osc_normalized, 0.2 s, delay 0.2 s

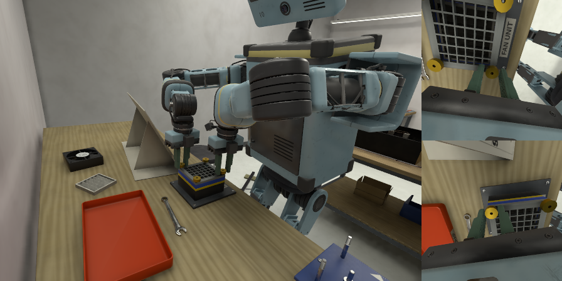R 379 -97 93, 1 0 -100, -97 -24 -1, 25. L 262 -8 93, 0 0 -100, -100 -5 0, 30. Base. Camera 621 542 432, -45 -82 -34, -89 46 8

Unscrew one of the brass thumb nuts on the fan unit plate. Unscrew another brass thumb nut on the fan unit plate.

[0.003, 0.000, 0.000, 0.001, -0.001, 0.606, 0.67, -0.004, 0.000, -0.002, -0.002, -0.001, 0.620, 0.67, 0.000, 0.000, 0.000]
